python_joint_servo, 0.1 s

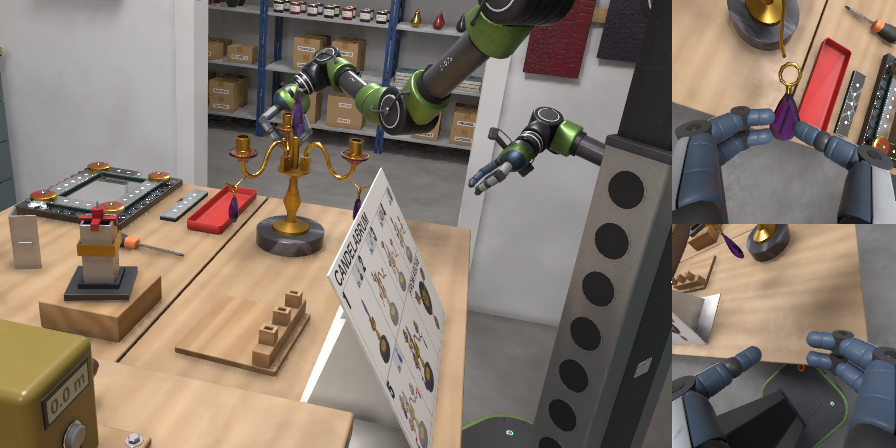R joints -22 -28 131 71 -91 59, 265 49 138, 24 69 -68, 76 -57 -31, 44, tips 0 -31 129, 12 30 131, -12 30 131. L joints -4 39 62 -58 -95 -133, 656 325 157, -31 38 -87, 49 85 20, 19, tips 0 18 129, 12 -17 130, -12 -19 130. Torso joints 634. Base. Camera -645 1080 602, 74 -54 -39, -55 -83 9
right.servo_j([-0.390, -0.491, 2.291, 1.235, -1.588, 1.026])
right.gripper.move(0.044)
right.move_thumb(0.000, -0.031, 0.129)
right.move_index(0.012, 0.030, 0.131)
right.move_middle(-0.012, 0.030, 0.131)
left.servo_j([-0.067, 0.685, 1.079, -1.004, -1.651, -2.313])
left.gripper.move(0.019)
left.move_thumb(0.000, 0.018, 0.129)
left.move_index(0.012, -0.017, 0.130)
left.move_middle(-0.012, -0.019, 0.130)
torso.move(0.634)
base.move(0.000, 0.000, 0.000)

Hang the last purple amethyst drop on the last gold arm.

right.servo_j([-0.389, -0.490, 2.290, 1.235, -1.589, 1.026])
left.servo_j([-0.067, 0.684, 1.081, -1.003, -1.649, -2.312])
left.gripper.move(0.004)
left.move_thumb(0.000, 0.013, 0.128)
left.move_index(0.012, -0.012, 0.127)
left.move_middle(-0.012, -0.013, 0.128)
